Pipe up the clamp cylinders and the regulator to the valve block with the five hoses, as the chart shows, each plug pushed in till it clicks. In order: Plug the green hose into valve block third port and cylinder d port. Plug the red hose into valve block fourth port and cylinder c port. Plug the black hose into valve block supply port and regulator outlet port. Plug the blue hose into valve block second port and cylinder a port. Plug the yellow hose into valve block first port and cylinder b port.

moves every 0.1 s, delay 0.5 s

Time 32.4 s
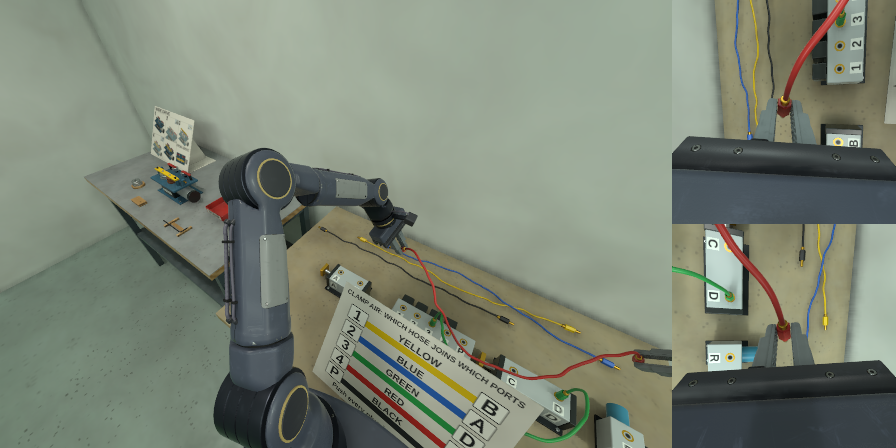C543 R655643299476585546543466584016e616562222 L550643374553584494438534429015e464556332

R459512503498485507500 L522512459492500493500e502520520
R464517506495485507500 L523517467491499496500
R472520509493485507500 L522519475489499498500
R479523512491486507500 L521522483489499500500
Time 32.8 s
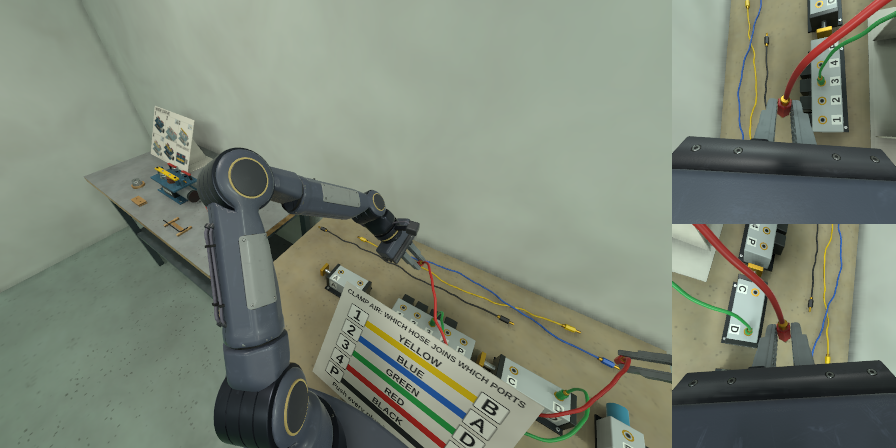C543 R638640298455576548531463588016e616561218 L559639354570570484444539427015e459557333

R484525513490487507500 L520524489489498502500
R488526513489489507500 L518526493489497504500
R490528513488490507500 L516529495488497505500
R493531510489492507500 L513531498489498505500
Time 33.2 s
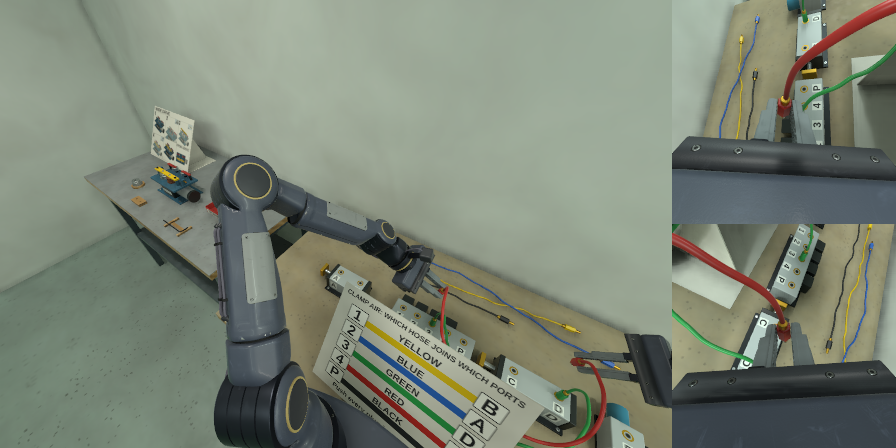C543 R622646300438572532514470594016e620567226 L569646338575561475447533422015e463566342

R495532507490495507500 L509532499490499505500
R498527504493497505500 L504528499492499504500
R499520501496499503500 L500520500495499503500
R499510499498500501500 L499510500
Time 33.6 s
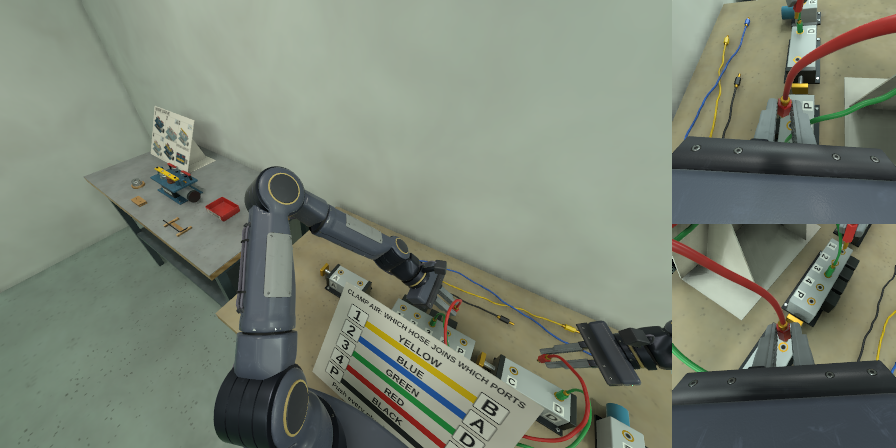C543 R615658306426567508498486599016e624582244 L578657333574559467449517416015e474576349

hold
hold
hold
hold
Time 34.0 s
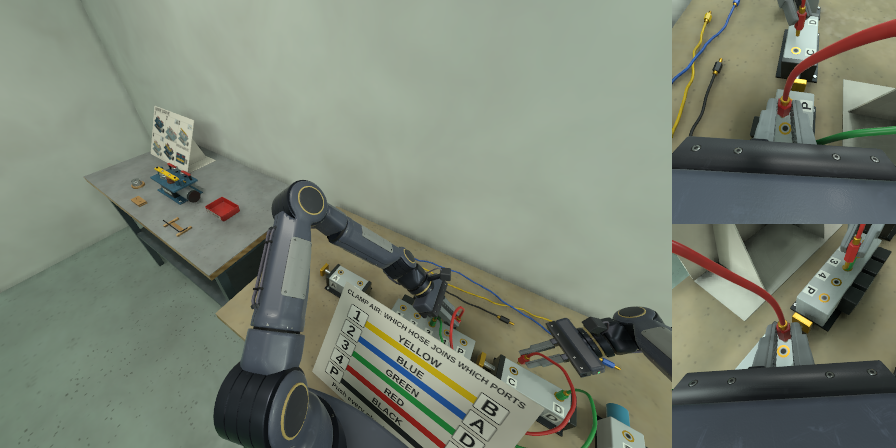C543 R614671309420560494491499600016e625597254 L582671333570559460450501413015e481585352

R501503498 L497504499
R502507497499500500500 L495508498
R502508497 L495509498
R501507498 L497508499
R501508498 L498508500500501500500
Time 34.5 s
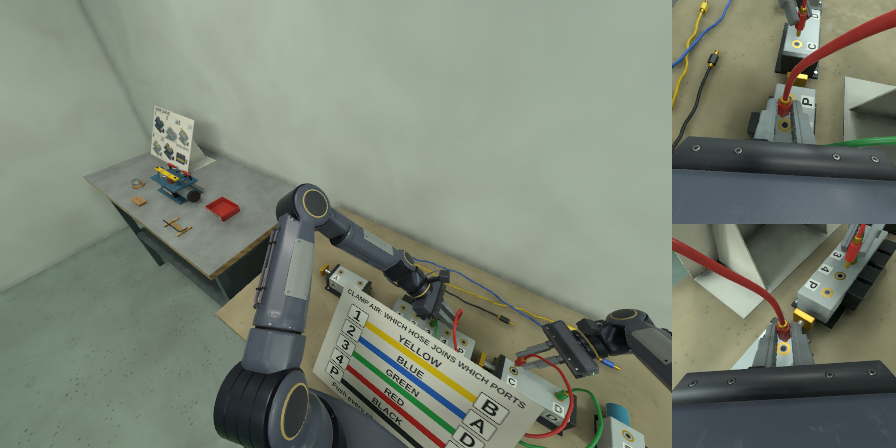C543 R614672309420560493491500600016e625597255 L582672333570559460450500413015e481586352

R500508499 L499509500
R499510500 L500512501
R499511500 L500514501
R499507499
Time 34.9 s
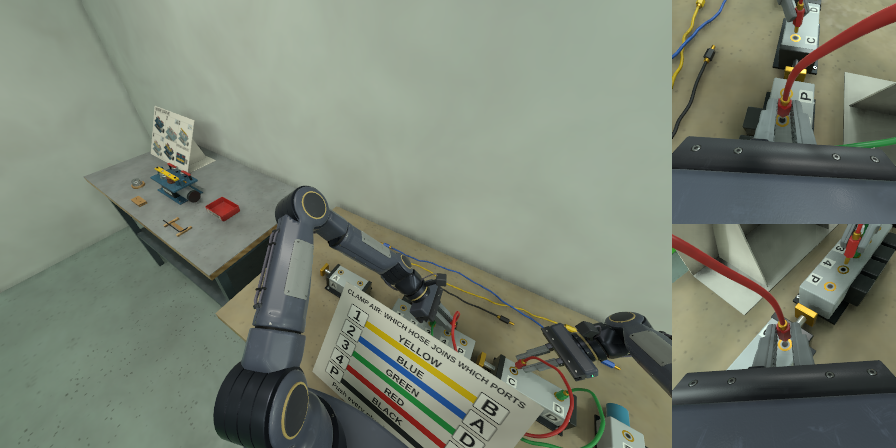C543 R615676308420560493491501600016e626600255 L580676332570559460450500413015e480589354

L500509502
L500510502500500501500
R499501500
L501508502
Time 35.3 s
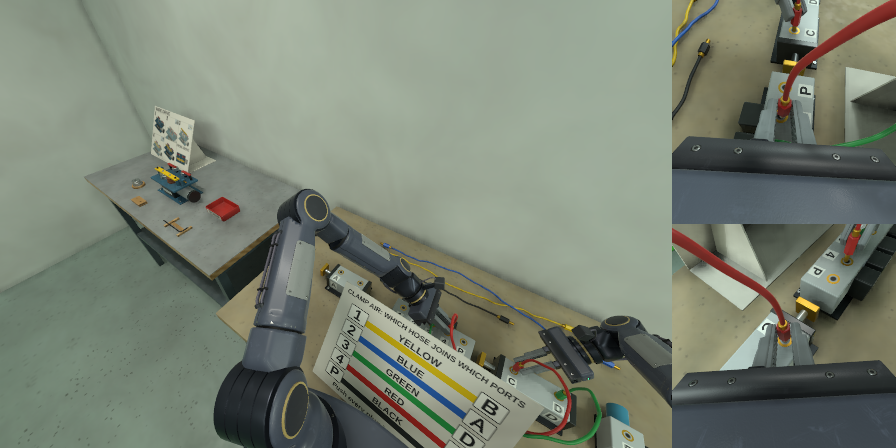C543 R616680308420559492491501600016e626604257 L580679333570559459449500414015e481591355

L502502502
L503494503
L504487503
L504485502
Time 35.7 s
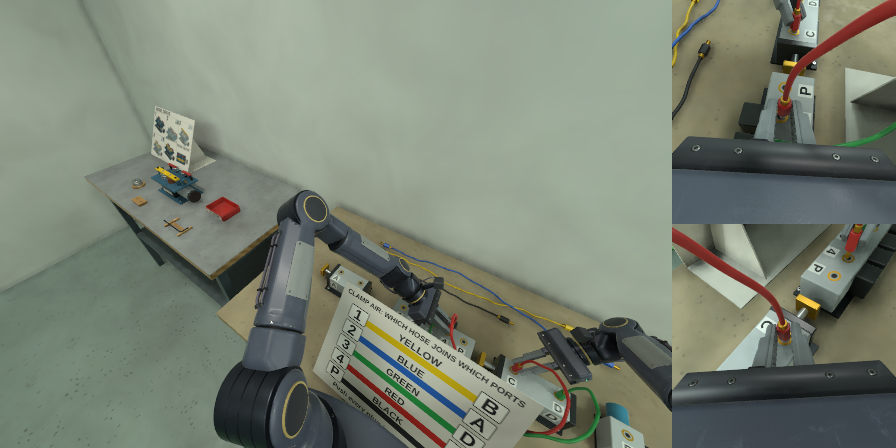C543 R616680308420559493491501600016e627604257 L580678333570558459449500414015e481592355

L502490500
hold
hold
hold
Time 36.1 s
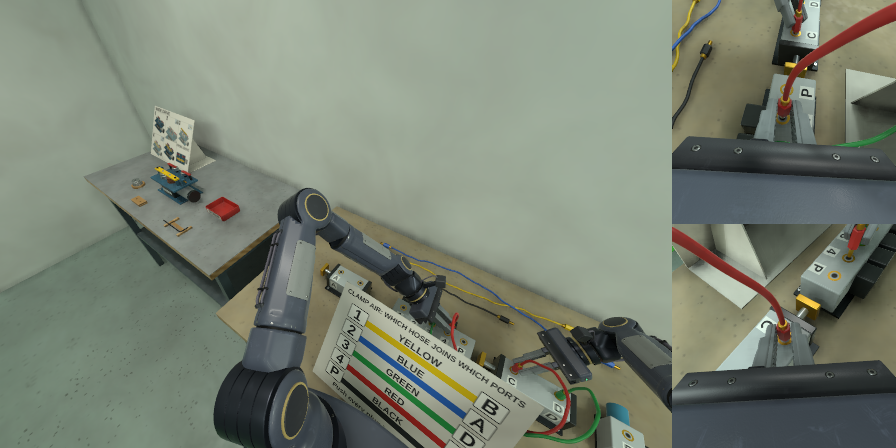C543 R615680308420559492491501600016e626604257 L581675333569559459450499414015e482588353

L498502499
L496505498500500499500
L496506497
L496505498
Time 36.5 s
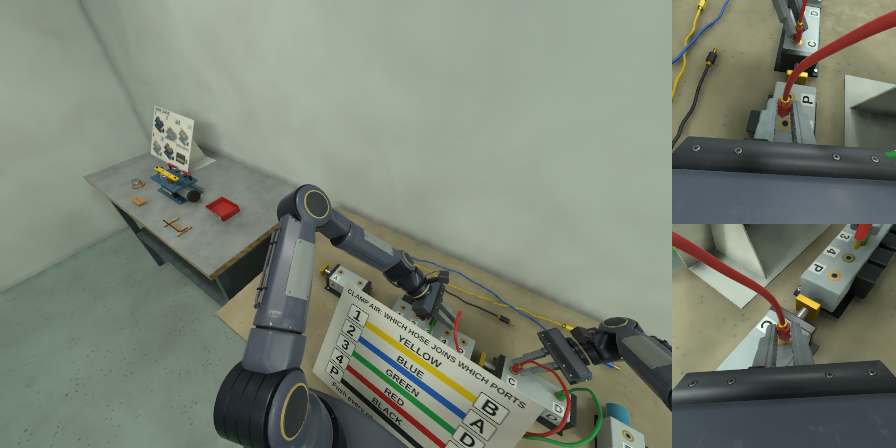C543 R615680308420559492491501600016e626604256 L582673333570559459450500414015e482587353

L498506499
L499508499
L499511500
L499513501
hold
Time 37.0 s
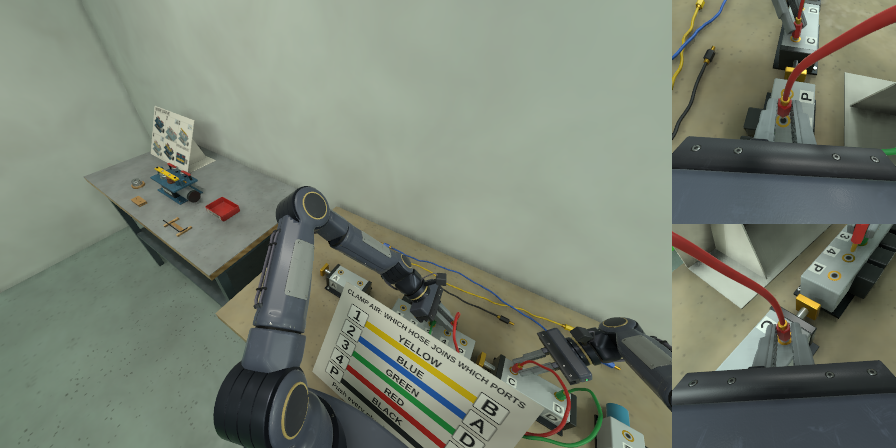C543 R615680308420559492491501600016e626604256 L580675333570558459450500414015e481589354

L500509501
hold
L500509501
hold
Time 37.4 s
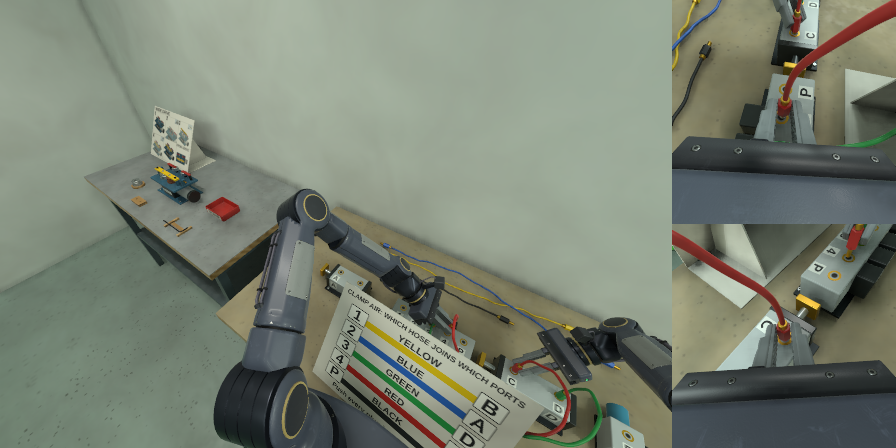C543 R615681308420560493491501600016e626604256 L580678332570558459450500414015e481592355

L499504500
L501498500
L502490501
L503485502
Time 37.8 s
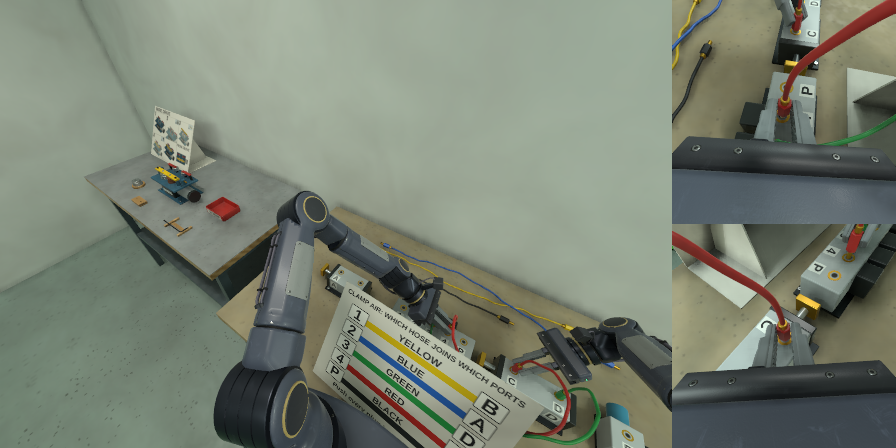C543 R616681308420559492491501600016e626604257 L580679333571558460450501413015e481592355

L503485502
L502490500
hold
hold
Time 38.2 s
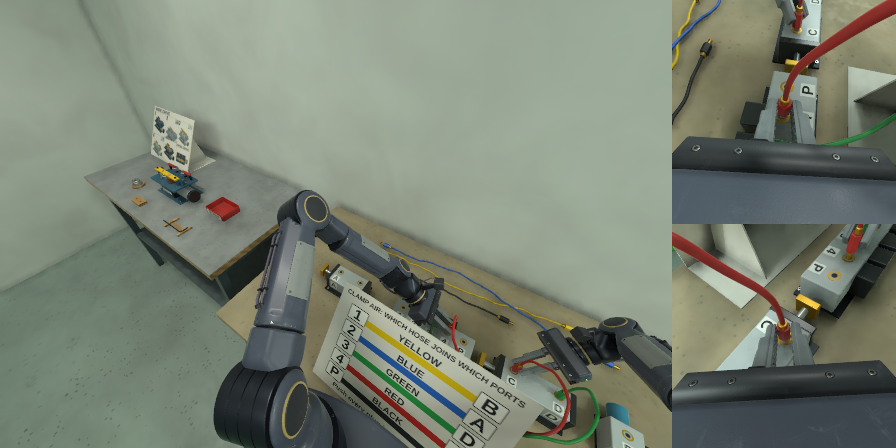C543 R615680308420559492491501600016e626604257 L581678333570559459450500413015e481590354

hold
L497503498
L496507497
L497507497
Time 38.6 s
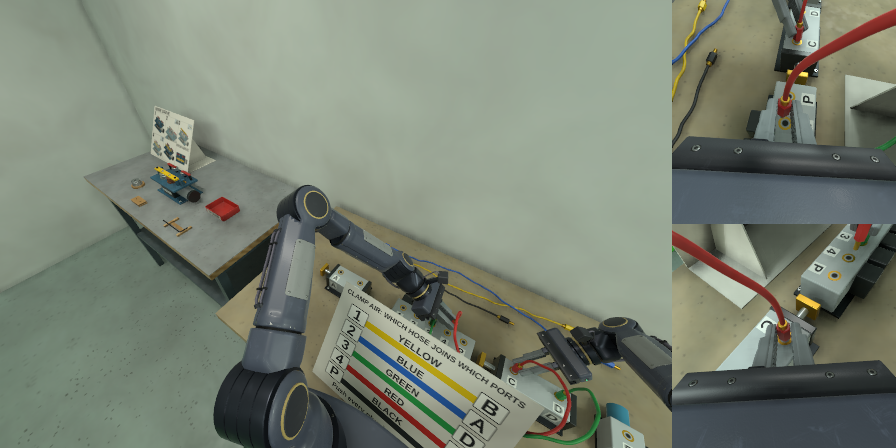C543 R615680308420559492491501600016e626604256 L582673333570558459450500414015e482587353

L497506498
L498507498
L499508499
L499511500
